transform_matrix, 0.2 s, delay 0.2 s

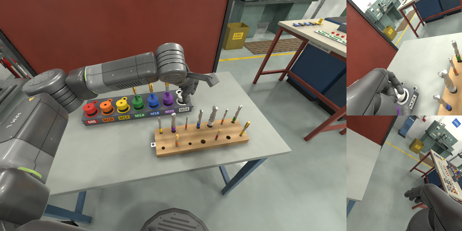R 328 -509 354, 0 0 -100, 100 0 0, 96, tips 15 -12 123, 21 106 124, 4 106 125, -13 107 122, -28 104 102. L 503 28 167, 5 -2 -100, -95 30 -5, 12, tips 18 -28 106, 17 -66 108, 7 -43 75, -10 -40 65, -21 -39 59. Base. Head 11 46. Camera 91 13 529, 65 13 -75, 18 -98 -1
right matrix: 0.001 1.000 0.002 0.328 1.000 -0.001 0.001 -0.509 0.001 0.002 -1.000 0.354; gripper: 0.096; thumb: 0.015 -0.012 0.123; index: 0.021 0.106 0.124; middle: 0.004 0.106 0.125; ring: -0.013 0.107 0.122; little: -0.028 0.104 0.102
left matrix: -0.303 -0.952 0.046 0.503 -0.953 0.302 -0.015 0.028 0.001 -0.049 -0.999 0.167; gripper: 0.012; thumb: 0.018 -0.028 0.106; index: 0.017 -0.066 0.108; middle: 0.007 -0.043 0.075; ring: -0.010 -0.040 0.065; little: -0.021 -0.039 0.059
base: 0.000 0.000 0.000
head: 0.184 0.806

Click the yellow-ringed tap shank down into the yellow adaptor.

right matrix: 0.001 1.000 0.002 0.327 1.000 -0.001 0.001 -0.509 0.001 0.002 -1.000 0.354
left matrix: -0.371 -0.928 0.046 0.487 -0.929 0.370 -0.022 -0.084 0.003 -0.051 -0.999 0.155; thumb: 0.017 -0.027 0.106; index: 0.017 -0.067 0.109; little: -0.021 -0.040 0.059
